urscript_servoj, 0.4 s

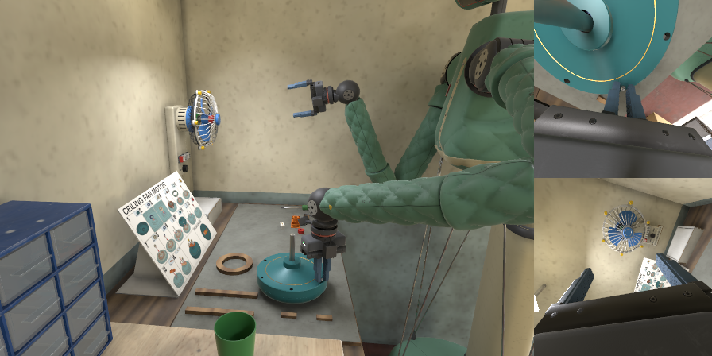R joints 19 -6 -27 134 -21 -75 78, 701 1 1346, 98 11 -17, -10 -42 -90, 110. L joints 7 75 -40 120 60 -71 168, 499 482 903, 0 0 -100, -80 -60 0, 13. Torso joints 901. Base. Camera 401 1270 1403, 30 -92 -27, -95 -31 0
servoj([0.3277, -0.1088, -0.4705, 2.3409, -0.3604, -1.3175, 1.3662]) # right
rq_move(0) # right
servoj([0.1302, 1.3119, -0.6945, 2.0882, 1.0413, -1.2428, 2.9275]) # left
rq_move(225) # left
set_torso([0.901])
set_base([0.000, 0.000, 0.0000])

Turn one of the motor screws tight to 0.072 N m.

servoj([0.1305, 1.3120, -0.6946, 2.0869, 1.0442, -1.2424, 2.9257]) # left
rq_move(255) # left
set_base([0.000, 0.000, -0.0002])
